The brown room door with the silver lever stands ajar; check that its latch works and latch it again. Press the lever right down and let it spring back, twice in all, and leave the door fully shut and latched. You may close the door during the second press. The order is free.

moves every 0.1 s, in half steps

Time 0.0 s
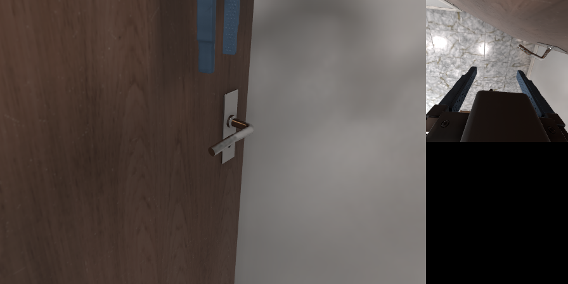C527 R502534369500600500533500594080e563492407

hold
R502506504499502502500
R504514508496506505497e526506505
R509524514492510507500e544514508
R514534518490514510497e556532512
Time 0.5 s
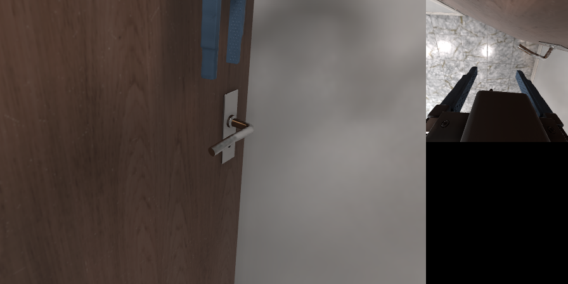C527 R503538371496600496539505592074e568494408

R516544522484520515500e569554511
R517550527481524519497
R517552530479528522500
R519552529478530523497
R517550527478530523500
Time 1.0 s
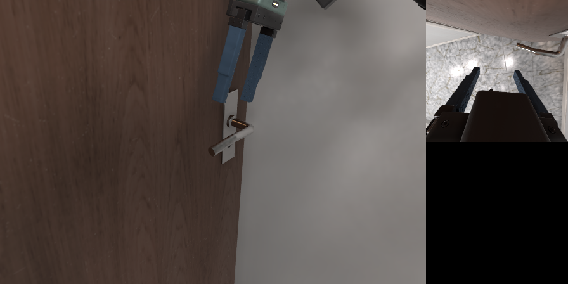C527 R508552379473594481557531576068e591514409

R514546528477532525496
R513544527475534527500
R513542527474534525497
R511538526473536527500
R509536524471538529497
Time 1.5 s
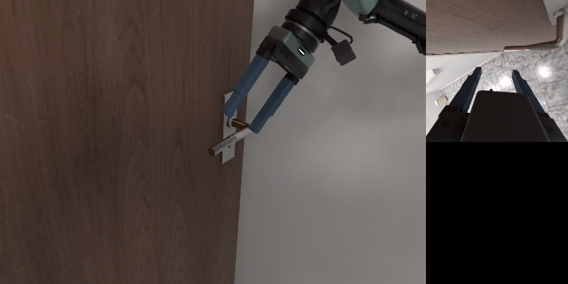C527 R511564386442577473565563543058e614541392

R511534526470540530500
R510532527470540530497
R508530526469542532500
R508528526469544532500
R509522524470540530500
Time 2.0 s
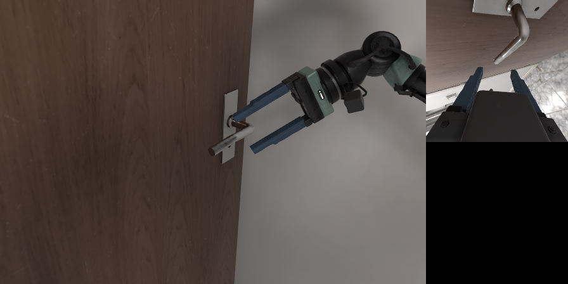C527 R514572393413547484548587496055e622566359

R509518522474534525497
R507514518480528520500e500516433
R503510512484520515500e512496457
R504506508488512509500e514490478
Re508494493
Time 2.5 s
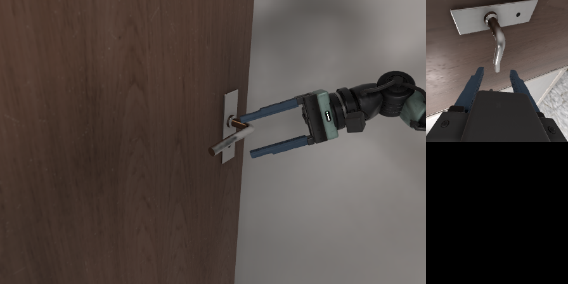C527 R515575397405531496531591474052e622570343

R502502501500502500500
hold
R500500500500500500494
R490502497e506494512
R474508498500500500486e510488527
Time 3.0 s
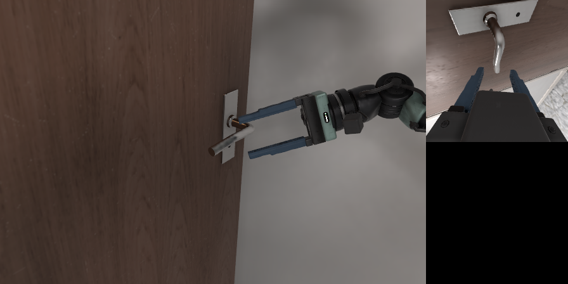C527 R513575397405531496531591474052e623569343

R460512498e512482541
R450516498500500500480e506482549
R451516496
R458516496
R471516496504500498500
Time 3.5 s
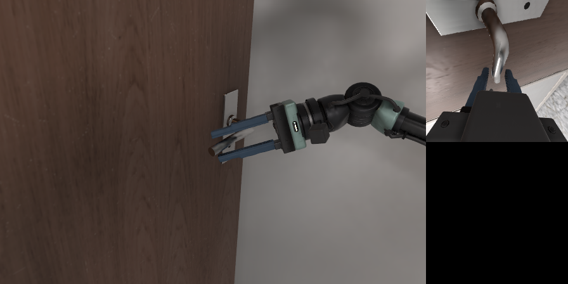C527 R501580396405531496531591474032e622568354

R487520498508500493500
R499524502515502486500
R504530505524502481500e506488512
R507538508531500475500e505490514
R510542510534500471500e501492516
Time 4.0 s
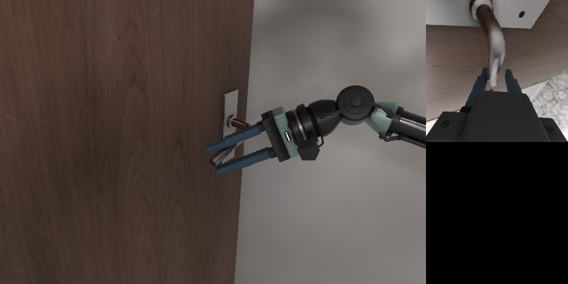C527 R501588397412547505547588493033e623566357

R515540513535500469500e500494513
R515536516535500469500e494500511
R517534520534500471500e491506508
R516530522532500474500e491508506
R516526522528500476500e491506506
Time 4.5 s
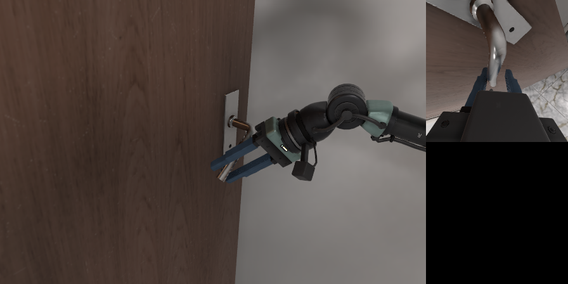C527 R505596401427564523568570520033e622566360

R516520519523500479500
R511514516515500486500
R509512512
R508512509501502496500
hold
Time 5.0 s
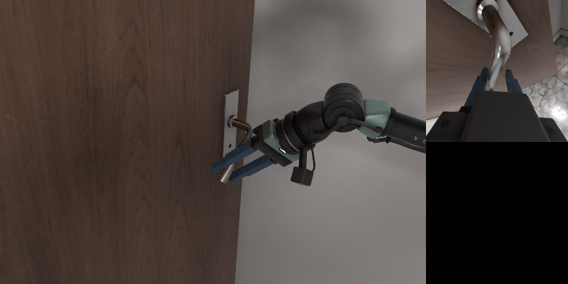C527 R506597403431567529573563526034e620566361

hold
R507510508498502499500
R502504501491502506500
R495496494480500513500
R488484486469500522500e508494496
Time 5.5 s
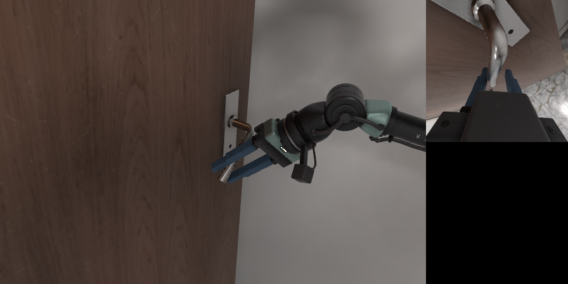C527 R505596401427564523568571519033e621566361

R483472480460500530500e509494492
R483464480457500535500e512492491
R486460482457500535500e512494491
R488458486461502533500e507498488
R492458491465502531500e502504484
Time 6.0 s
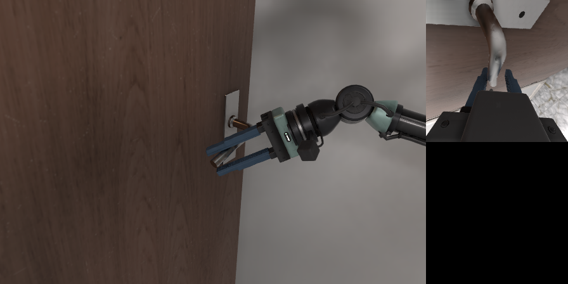C527 R501586396410544502544589488033e624564359

R494464495468500526500e497512483
R496470499476500522500
R496476502485500514500
R496482502
hold
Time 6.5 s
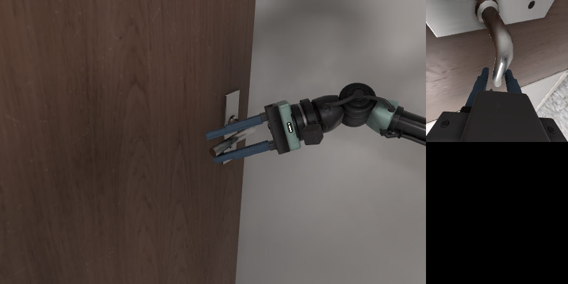C527 R500580396405532496532591474032e622566357

hold
hold
R500502500501500498468
R499506502505500496500
R500514503513500490500
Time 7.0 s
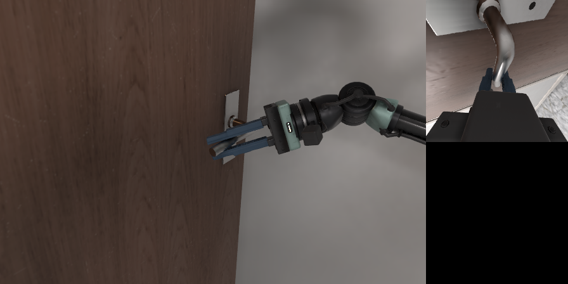C527 R500580396406534497534591478017e623566357

R502524504520502483500
R505538506527502477500e506488512
R508544509532502474500e501496508
R510546513536502472500e497500508
R513544517535502473500e494504505
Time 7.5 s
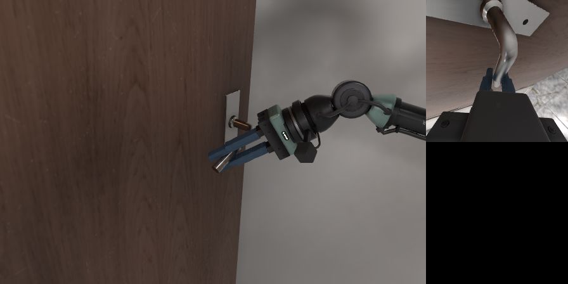C527 R502589398417556510556583504016e624563362

R513540520533502475500e490508503
R513538522531502475500e489512502
R513532522527502480500e488510499
R513526520522502484500e492508497
R511520518517502487500
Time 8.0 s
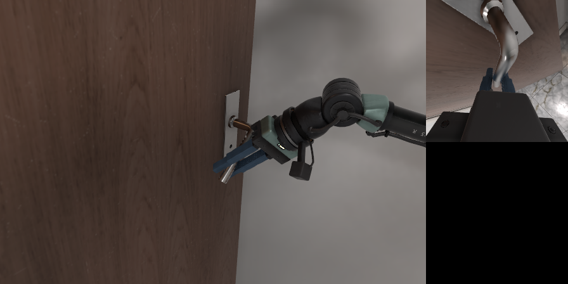C527 R505596402431567526572565524016e621565364

R508516516510502493500
R500516520506500495500
R490516527504498495500
R477516538504496495500
R467516545501494496500e464506543
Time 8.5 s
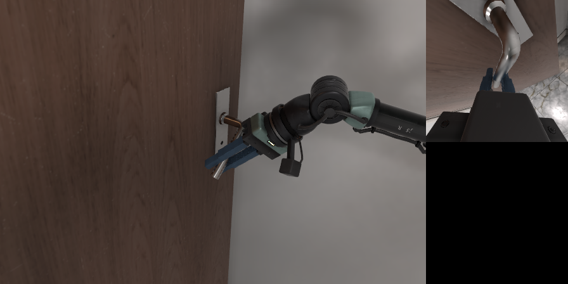C527 R500595406430566526571564529016e617565369

R455516554501490496500e454504553
R446516557501488496500e446496560
R442516559502488497500e442490562
R438516556502488497500e442486559
R438516554502488497500
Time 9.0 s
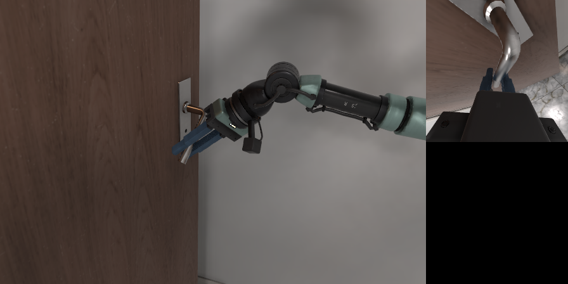C527 R482595419427567515567564538016e602563386

R436516552502490497500
R434514549501490498500
R436514547501488498500
R443514540501490498500
R453514533501494498500
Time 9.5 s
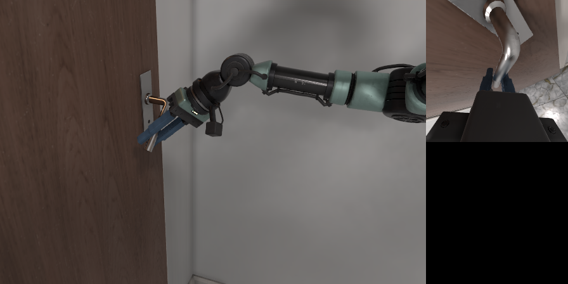C527 R463595429426567506561564546016e583555400

R467514525501496498500
R477514521501498498500
R490514513
hold
hold
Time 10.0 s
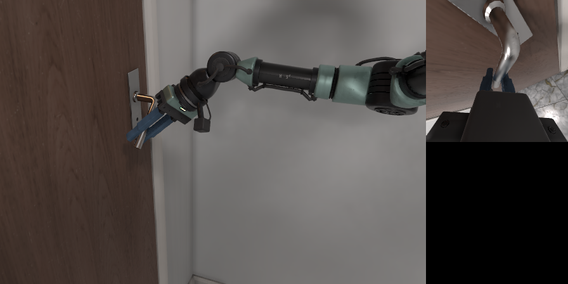C527 R459595431425566504560564548016e576553402

R504514508
R500514510500500497500
R497514510
R496514512
R497514510501500498500
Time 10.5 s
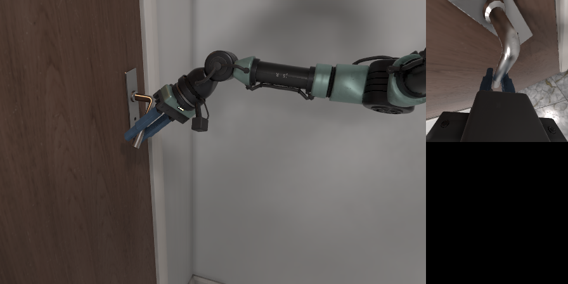C527 R457595432425567503559564549016e575552402

R497514510
R494514511500500497500
R494514511
R494514511501500498500
R499502502500500500500
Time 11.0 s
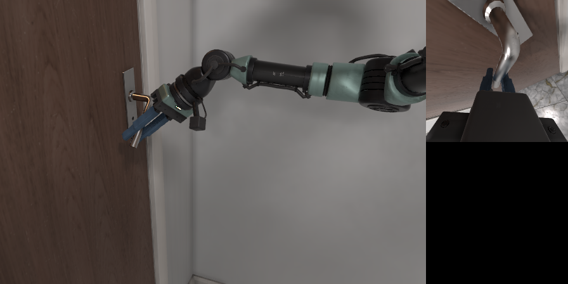C527 R456595432425567503559564549016e573552403

hold
hold
hold
hold
hold
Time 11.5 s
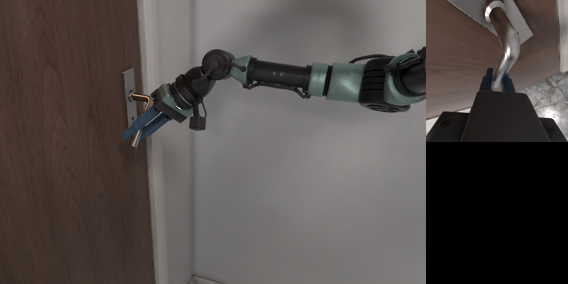C527 R456595432425567502559564549016e573552403

R494496498493500502500
R490490493482500507500
R488484489476498509500
R488480489471498509500
R488478489470500510500
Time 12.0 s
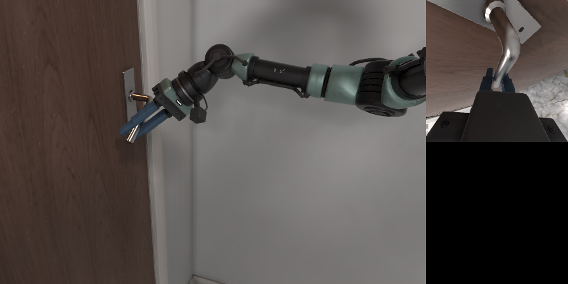C527 R455591429421560489554577535016e572553402

R488476489469500512500
R489474492469500512500
R490474493469500512500
R489474494470500510500
R491474496471500509500
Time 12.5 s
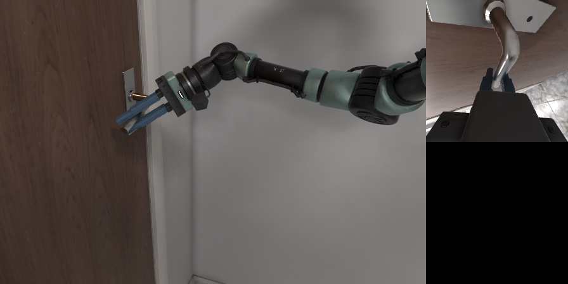C527 R454584426416546473545588510016e570556400

R491476498474500508500
R493482500481500506500
R493486502486500505500
R493490502490500503500
hold
